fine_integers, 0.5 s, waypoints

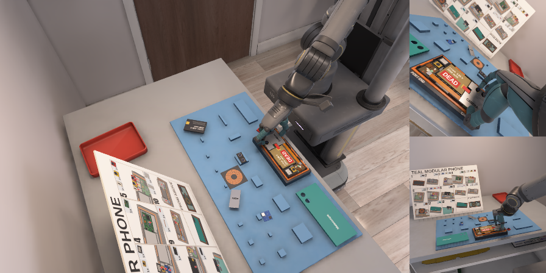R 350 180 851, -2 12 -99, 100 -1 -2, 30, tips 13 10 92, 13 68 92, 6 37 56. Base. Camera 684 509 1490, -23 -54 -81, -89 45 -4
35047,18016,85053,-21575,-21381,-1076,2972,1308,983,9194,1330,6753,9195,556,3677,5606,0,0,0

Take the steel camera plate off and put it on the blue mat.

34994,18021,85439,-21596,-21392,-1107,1495,1389,2258,8967,1503,5455,8792,557,3783,5293,10,-13,1
